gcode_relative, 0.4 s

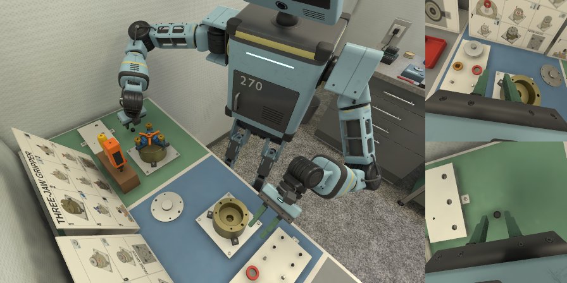R 355 -496 50, -10 -41 -90, -97 26 -1, 36. L 522 206 150, 74 -21 -64, -27 -96 0, 32. Base. Camera 814 197 771, -60 -33 -73, -53 84 5

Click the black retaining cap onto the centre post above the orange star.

T1 G91 G1 X-1.6 Y-1.9 Z-9.9
